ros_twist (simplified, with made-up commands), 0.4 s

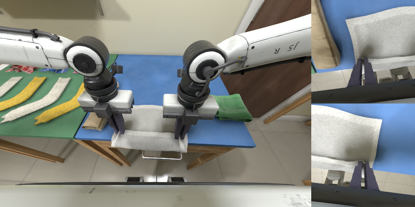R 291 -83 820, -14 0 -99, -5 -100 0, 9. L 309 130 820, -14 1 -99, -5 -100 0, 8. Base. Head 0 52. Camera 145 0 1181, 62 0 -78, 0 -100 0

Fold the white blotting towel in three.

right_twist: {linear: {x: 0.000, y: 0.011, z: 0.001}, angular: {x: 0.01, y: 0.00, z: 0.00}}
right_gripper: {position: 0.006}
left_twist: {linear: {x: 0.000, y: -0.010, z: -0.001}, angular: {x: -0.01, y: 0.00, z: 0.00}}
left_gripper: {position: 0.005}
cmd_vel: {linear: {x: 0.000, y: 0.000}, angular: {z: 0.000}}
head: {pan: 0.00, tilt: 0.00}
